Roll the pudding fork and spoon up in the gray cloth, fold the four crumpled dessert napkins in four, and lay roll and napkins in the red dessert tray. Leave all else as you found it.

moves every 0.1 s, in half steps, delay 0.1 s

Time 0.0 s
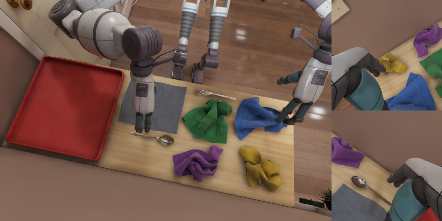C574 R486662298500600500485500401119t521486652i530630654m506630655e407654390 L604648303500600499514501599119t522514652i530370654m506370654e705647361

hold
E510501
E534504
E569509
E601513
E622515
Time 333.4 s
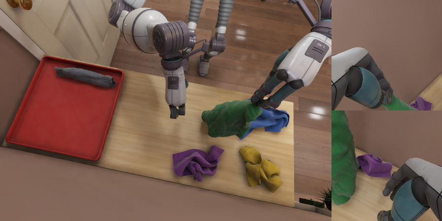C574 R517664305524597496485500401035t521530653i529586655m506586655e454674414 L560607290470590468550543575000t519451654i527440654m506441654e696599361

R492490507496502484500 L503488503498522501500
R492490507498502484500t500499500m500501500 L506488504500524500500
R492490507498502482500 L506488504500524500500
R490488508498502482500t500498500i500501500m500501500 L505486502500526500500e512486509
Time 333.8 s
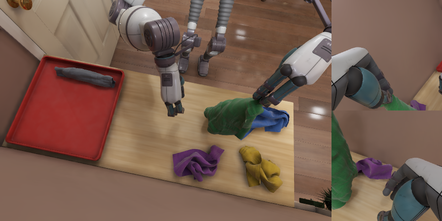C574 R516662306533594494484500401037t521530653i529587655m506587655e454676417 L561605291466590472560543567000t519451654i527440654m506441654e698599363

R493490509498502482500 L504488505500526500500e512486509
R490488508496502482500i500501500m500501500 L504484505500526500500
R490490508496500482500 L504486505500528500500
R490490508498502482500i500501500m500501500 L505486502500528500500
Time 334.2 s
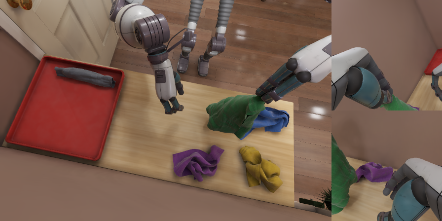C574 R515659308545589491483499401039t521528653i529588655m506588655e454679422 L562602292462590478571544555000t519451654i527440654m506441654e700596364

R490488508498502482500 L503486503498528501500
R492488507497502480500t500499501i500501500 L503486503498528501500
R492488507495502481500 L504484505498528501500
R491490510497502480500t500499500i500501500m500501500 L504484505499528498500
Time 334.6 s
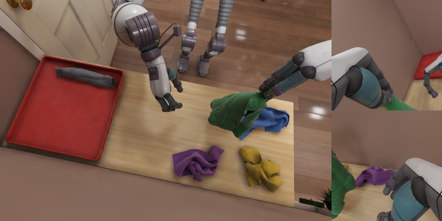C574 R513656309556582489482499402041t521527653i530589655m506589655e454682427 L562599293458590484581544539000t519451654i527440654m506441654e700598364

R491488510498500482500 L504486505499528498500
R490490508498500482500 L503486503500528500500
R492490507496502482500t500499500i500501500 L503486503500528500500e477506483
R492490507495502481500m500501500 L503484503499526498500e477500483
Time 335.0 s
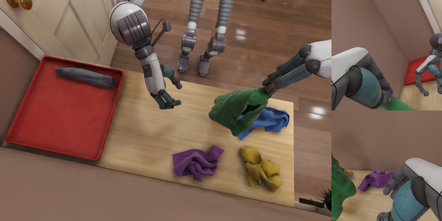C574 R512654311566574487481499402042t521527653i530589655m506590655e455685431 L563596294456590492587544522000t519451654i527440654m506441654e696601361

R493490509496502482500 L503486503499526498500e474500482
R490488508498502482500t501499500i500501500 L502486506500526500500
R492492507498502482500 L503488503500524500500
R494490507498502484500m500501500 L503488503499524498500
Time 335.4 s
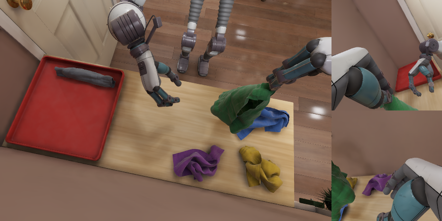C574 R511651312575564484479499402044t521526653i530590655m506590655e458689436 L564594295456590499590544506000t519451654i527440654m506441654e692601358

R494492507496500484500t500499500i500501500 L503488501499524498500
R492492507496500484500t500499500 L503488501499522498500
R492492507496502484500 L503490503500520500500
R494492507497502486500t500499500m500501500 L503488503498520501500
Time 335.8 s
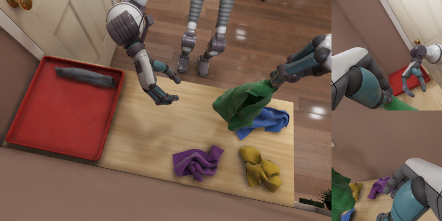C574 R509649313581555482479500402046t521525653i530591655m506591655e460692439 L564591296457590505590543492000t519451654i527440654m506441654e686602354

R496492506498502488500t500499500i500501500 L501490504499520498500
R495494504498500488500 L501490502499518498500
R496496506498500490500t500499500m500501500 L500492500499516498500
R495496504498500490500t500499500 L503492501500514500500e484490491
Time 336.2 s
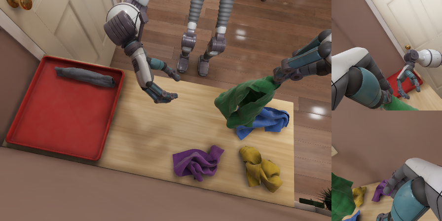C574 R509647314586548480478500402047t521524653i530592655m506592655e462694441 L565589297458590510588543479000t519451654i527440654m506441654e680602352

R497494503498500490500i500501500 L501492502500512500500
R499496503499500492500t500499500 L501494502499510498500
hold
hold
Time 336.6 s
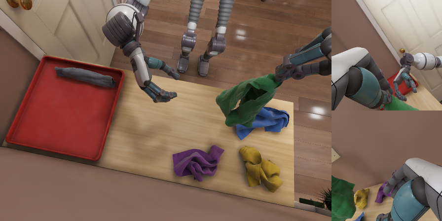C574 R508646315588543480478500403049t521524653i530593655m506593655e464695443 L565588297459591513586542472000t519451654i527440654m506441654e677600350

hold
hold
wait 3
L501500502498504501500
L501500502496510501500
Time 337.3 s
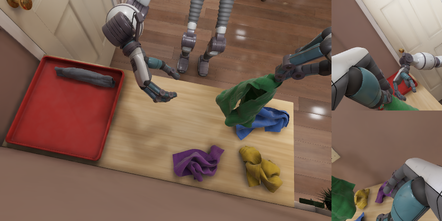C574 R508646315588542480478500403049t521523653i530593655m506593655e464696443 L565588297460591513586542472000t519451654i527440654m506441654e677600350

L501500502494514500500
L499502503494516500500
L499500503492516501500
L499502503489518500500
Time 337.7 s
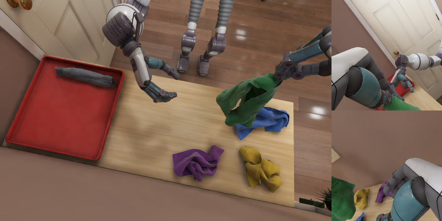C574 R508646315588542480478500403049t521523653i530593655m506593655e464696443 L565588298460591513583541462000t519451654i527440654m506441654e674600348

L501500504489520500500
L499502504489522500500
L499502504487524500500e478488491
L499502504487524500500t502498499i503496500m500493501
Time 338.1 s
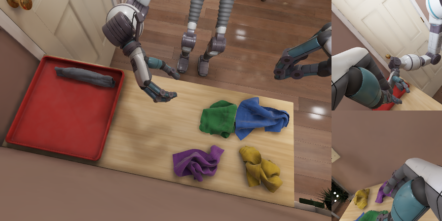C574 R508646315588542480478500403049t521523653i530593655m506593655e464696443 L565589298462592511576538448000t519451654i527439654m506443653e670600347

L499500504487526500500
L501504504487526500500
L501502504487526498500t502493498i501499499m500498500
L499502504487526498500t502490498i500501499m500501500
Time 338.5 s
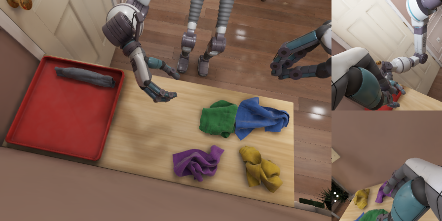C574 R508646315588542480478500403049t521523653i530593655m506593655e464695443 L566589299463592509565533432000t519453654i530439654m506436654e665598345

L499500504485528499500t502493499i500499500m500501500
L500502506485528501500t502496499i500497500m499500500
L500502506487528500500t502498499i501496500m500499500e478486493
L501502504487526500500i501496501m500499500
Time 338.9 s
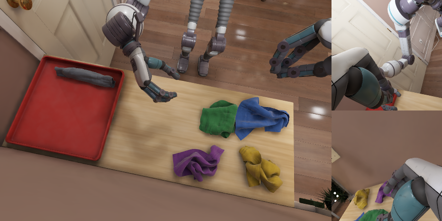C574 R508646315588542480478500403049t521523653i530593655m506593655e464695443 L565589300464593507551526418000t519452654i530439654m506437654e660597343

L501502504487526498500i501496500
L500502506487524498500t501496499i500497500
L499502504487524500500t501495499i500497500m500501500e491478499
L501502504489522500500i500497500e501466502
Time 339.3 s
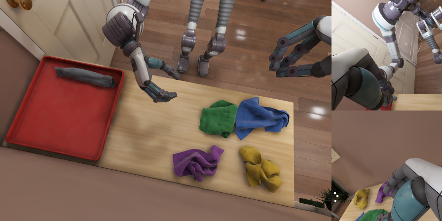C574 R508646315588542480478500403049t521523653i530593655m506593655e464696443 L566590301465594504535517408000t520453654i530439654m506436654e656594342

L501500504489522500500t501496499i500496500
L501502504489520500500t501497499i501496500m500499500e498472501
L499502503491518499500i501496500m500499500
L501500502491516499500i501496500e501470502
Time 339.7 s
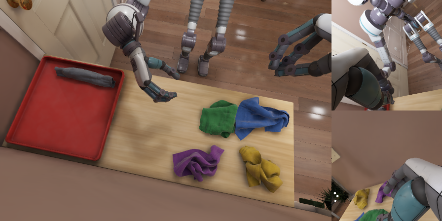C574 R508646315588542480478500403049t521523653i530593655m506593655e464695443 L566590301465594502521510403000t519452654i530439654m506436654e655589342

L499502504494514500500t501496499i500497500
L501498504494510500500i500497500m500501500e503478501
Li500497500
Li500496500
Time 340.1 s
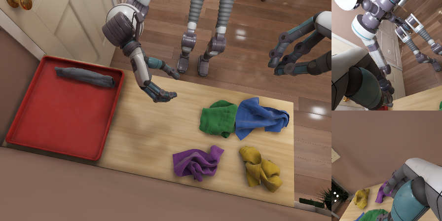C574 R508646315588542480478500403049t521523653i530593655m506593655e464695443 L566590302466594501512506401000t519452654i530439654m506436654e655585342

Li501496500
Lt501497499i501496500
Li501496500
L500500500i500496500
Li500496500
Lt501496499i500496500
Li501496500
Li501496500
Li501496500
Li500496500
Li500496500
Lt501497499i500496500
Li501496500
Li501496500
Li501496500
Lt501496499i500496500
Li500496500
Li500496500
Li500496500
Li501496500
Li501496500
Li501496500
Lt501497499i500496500
Li500496500
Li500496500
Li501496500
Lt501496499i501496500
Li501496500
Li500496500
Li500496500
Li500496500
Li501496500
Lt501497499i501496500
Li501496500
Li500496500
Li500496500
L500502500t501496499i500496500
R502500499501500502500 L502506499502492499500i501496500
R504500499499500504500 L504510499504484499500t501497499i501493502
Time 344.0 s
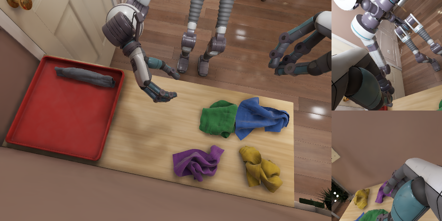C574 R508646315588542480478500403049t521523653i530593655m506593655e464695443 L566590302466594501512505401000t519452653i530439654m506437654e655584342

R503500497500498506500 L506512500503478497500t501499499i501493501m500498500
R505502496501498508500 L506512500503478497500t501501500i501490502m500497500e531502510
R505502496501498508500 L504512501503474497500t501506500i501490500m500493500
R505504496501498508500i500499500 L504514499505472496500t501503500i501494499m500497500
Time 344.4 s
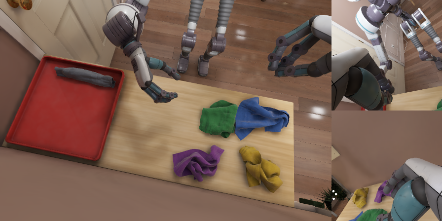C574 R509646315587546481479500402049t521523653i530593655m506593655e463694442 L567593302468595498525507403000t520451652i531436655m506435654e660585343

R505504496501498508500 L506516500505470496500t500505500i500494498m500495500
R507502495502498510500 L508516497505470496500t500501500i499497499m500498500
R509502495502498510500 L506516500503468497500t500504500i499495500m500495500
R507502495502498510500m500499500 L506516500505466496500m500496500e542502516
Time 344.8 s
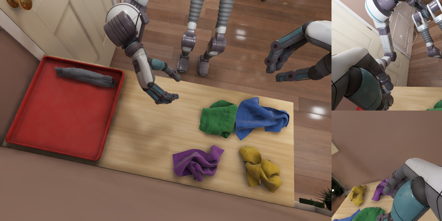C574 R510647314584552483480499402049t521523653i530592655m506593655e461692439 L568596301472596495547509412007t520456653i531428654m506429654e668587346

R506504493500498511500 L506516500505464496500t501503500
R507502495500496513500 L508518499505464496500t501502500i499498500m500497500
R509504495500496513500 L508520499505464496500
R508504493502498512500t500501500 L508520497505464496500m500498500
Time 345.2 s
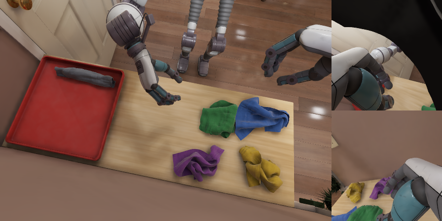C574 R511648313580558484482498402048t521523653i530592655m506592655e459690437 L569599301476597492565510425014t521459653i531425654m506426654e674588349

R510506492502498512500 L508520497505462496500i500499500
R508502493501496515500 L508520497505462496500t500502501i500498500m500498500e537500519
R509502495501496515500 L508522499507462495500e540498522
R511504494501496515500 L508522499506464498500t500503500i500498500m500498500e537498520
